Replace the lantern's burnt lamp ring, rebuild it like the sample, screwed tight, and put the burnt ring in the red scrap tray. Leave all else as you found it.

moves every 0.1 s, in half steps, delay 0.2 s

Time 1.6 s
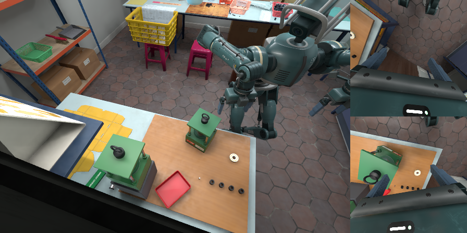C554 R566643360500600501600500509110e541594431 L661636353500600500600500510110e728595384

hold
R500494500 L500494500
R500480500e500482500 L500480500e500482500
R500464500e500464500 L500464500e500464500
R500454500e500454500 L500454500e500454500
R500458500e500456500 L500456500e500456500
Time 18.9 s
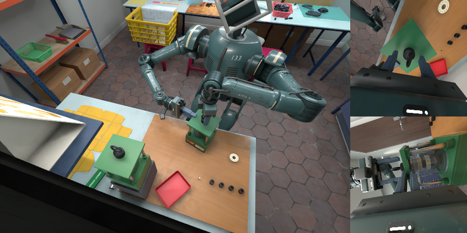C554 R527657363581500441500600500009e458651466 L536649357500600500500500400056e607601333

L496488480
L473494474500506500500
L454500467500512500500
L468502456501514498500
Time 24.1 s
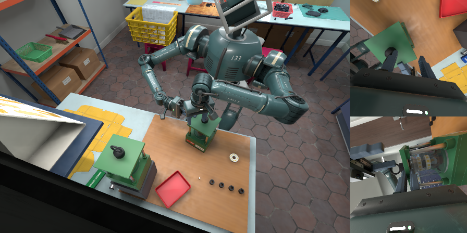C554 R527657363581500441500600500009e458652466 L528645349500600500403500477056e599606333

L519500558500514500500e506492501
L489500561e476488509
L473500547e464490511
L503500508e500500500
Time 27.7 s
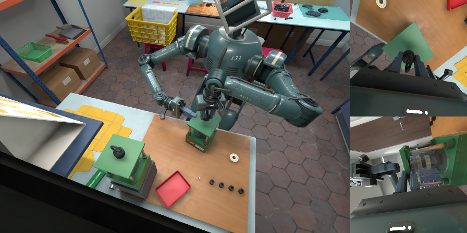C554 R527657363581500441500600500009e458652466 L538645354500600500400500496031e608607331

L523498465501536498500
L523500465501538498500
L523500466500538500500e528502498
L523504466500538500500
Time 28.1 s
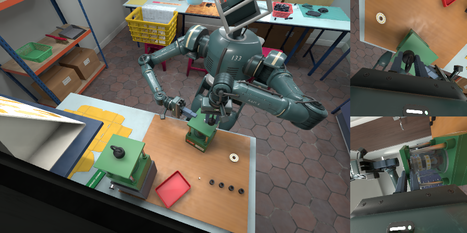C554 R527657363581500441500600500009e458652466 L543644347500600500403500522031e613609330

L523506465500536500500
L523510465500536500500
L523512465500538500500
L523516466500538500500
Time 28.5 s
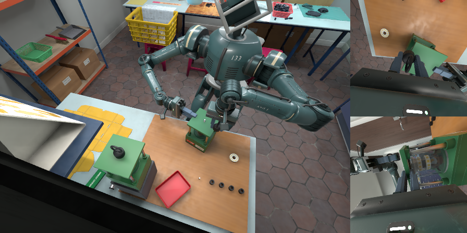C554 R527657363581500441500600500009e458652466 L548646340500600500412500548031e619611329

R498504499 L523520466500536500500
R498492499 L523530466500536500500
R500474500 L523538465500538500500
R500454500 L522554468500536500500
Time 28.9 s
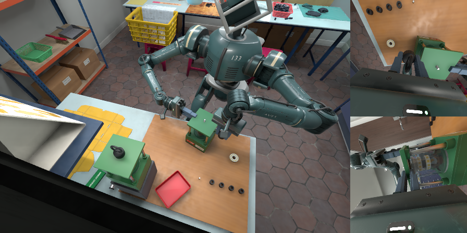C554 R527657363581501441500600501009e458651466 L553650333500600500429500570031e625615329

R498444499 L519568474500530500500
R488448503 L513588482500520500500e521528501
R473458509e490472515 L507602490498512499500
R446476516e492480531 L504608497
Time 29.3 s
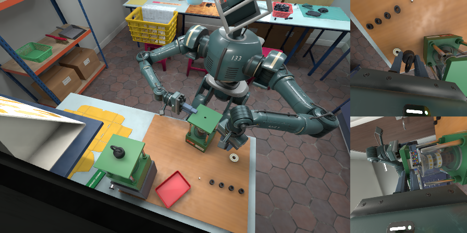C554 R526646363581501441499600501009e456645466 L556665327500600501446500584031e630621329

R421490522e493486543 L501606503
R405500528 L501602503
R398500529 L500590500
R397500531 L500568500
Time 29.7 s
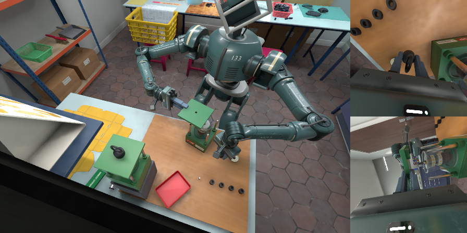C554 R511643367581501441500600501009e454641474 L557687326501600500447501585031e631629329

R402502529 L499544502
R421500522 L499522502
R447500514 L502510501500500500521
R472500507
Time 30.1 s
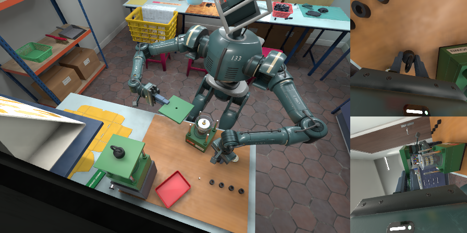C554 R491644373581501441500600501009e454640481 L557698326500600500447500585031e631634329

L501500498
R500498500
hold
hold
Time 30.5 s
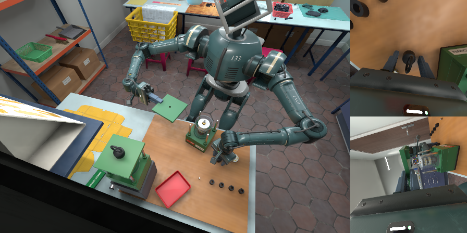C554 R487644374581501441500600501009e454640481 L557698326500600500447500585052e631634329

hold
L500478500
L500452500
L500424500
L497406501
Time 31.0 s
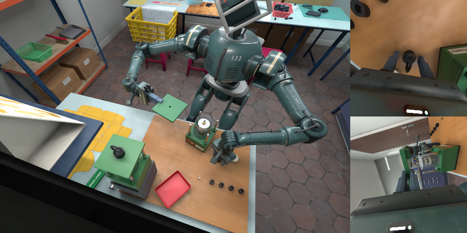C554 R487644374581501441500600501009e454640481 L557695326500600500447500585052e631632329

L497396501
L496394503500498500500
L491396509498498504500e496454500
L489398515497496505500
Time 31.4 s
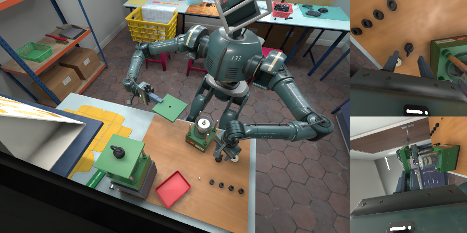C554 R487644374581501441500600501009e454640481 L557675326500600499447500585052e631624329

L482400525496494505500
L476406533494490508540
L464420547490488513540
L456438561488484516540
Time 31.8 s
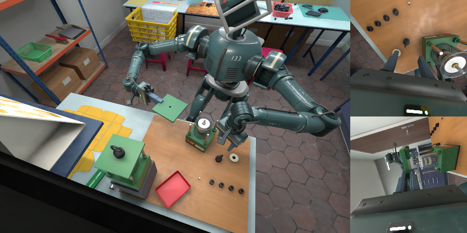C554 R487644374581501441500600501009e454640481 L554653331496600497444501583052e628615329

L446462572484480519540
L443488577483480521534e452474504
L447510574484482519500e450482503
L455522563488484516500e450492503
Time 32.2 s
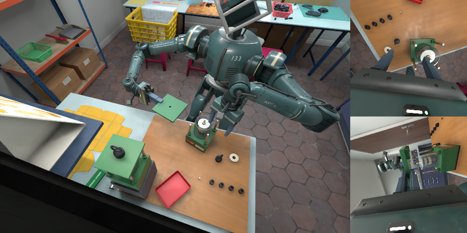C554 R487644374581501441500600501009e454640481 L544642344485598485434501575086e619609330

L471526542492488512500e463500502
L486522520e481502502
L496512505499498502500
L499504502
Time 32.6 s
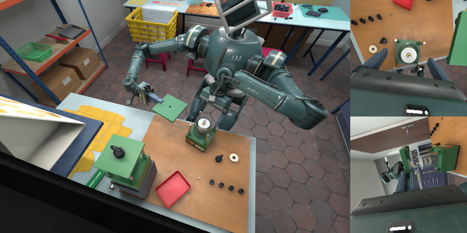C554 R487644374581501441500600501009e454640481 L536646356477594475426500568106e611608330

hold
hold
L501518498
L501540498
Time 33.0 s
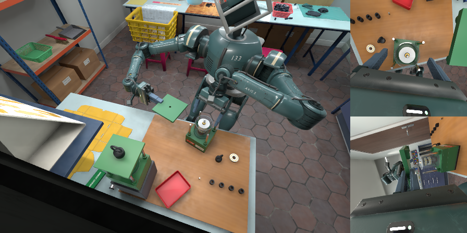C554 R487644374581501441500600501009e454640481 L536647356477594475426500568106e611608330

L501558498
L500562500
L502550501
L502534501500500500474
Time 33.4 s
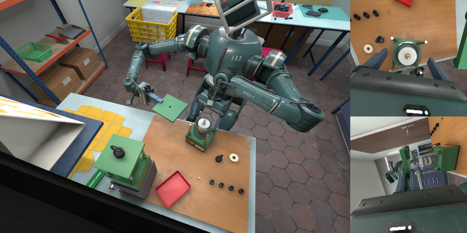C554 R487644374581501441500600501009e454640481 L536656356477594475426500568106e611614329

L500518500
L500508500
hold
hold
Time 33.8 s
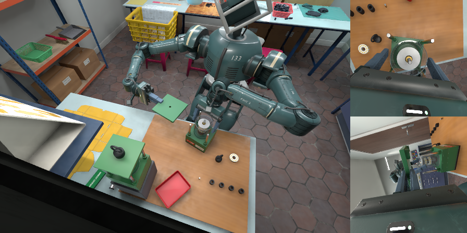C554 R487644374581501441500600501009e454640481 L536663356477594475426500567093e611616329

L500500500500500500493
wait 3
L500482500
L500460500
L500440500
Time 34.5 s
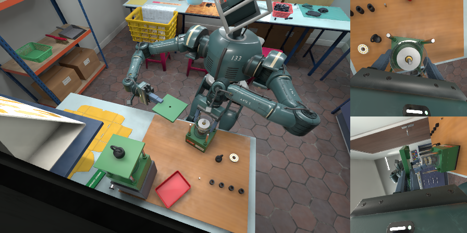C554 R487644374581501441500600501009e454640481 L536663356477594475426500567084e611616329

L499428502
L500424500
L500424500
L498422499e498458510
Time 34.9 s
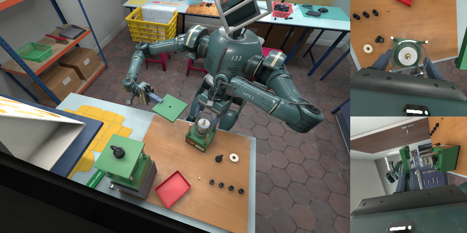C554 R487644374581501441500600501009e454640481 L536649356477594475426500568084e611609330

L498424499e497458512
L500434500e498466510
L500448496e498476508
L501472480
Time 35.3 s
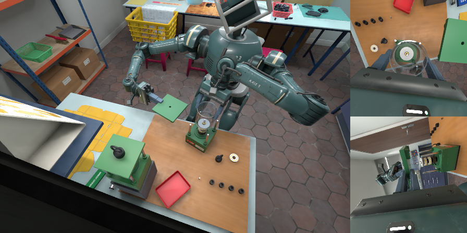C554 R487644374581501441500600501009e454640481 L536633356477594475426500568084e610601332

L500494458
L501510428
L501518405
L501524396
